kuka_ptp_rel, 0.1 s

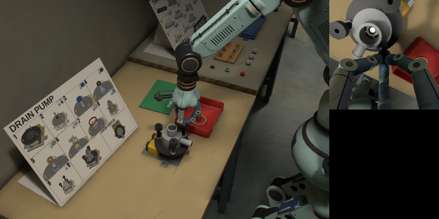R joints -36 25 103 -7 45 117, 384 289 128, 0 0 -100, 24 -97 0, 6, tips 0 -11 146, 9 5 146, -10 5 146. Torso joints 272. Base. Camera -73 1094 976, 42 -63 -65, -83 -56 1

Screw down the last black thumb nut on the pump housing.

PTP_REL {A1 0.03, A2 0.05, A3 0.00, A4 0.12, A5 -0.01, A6 12.79}
GRIP(15.7)
